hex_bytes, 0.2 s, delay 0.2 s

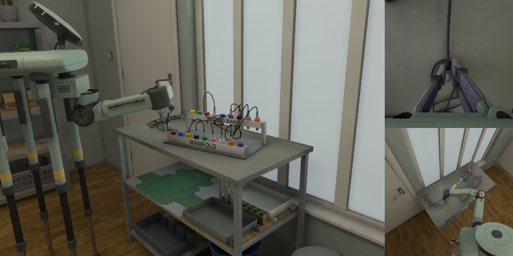R -176 492 1764, 0 100 0, -80 -1 -60, 12. Base. Camera 1313, -1 27 96, 100 4 0

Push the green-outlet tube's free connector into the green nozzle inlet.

80D7F5707815879773FF0800800800
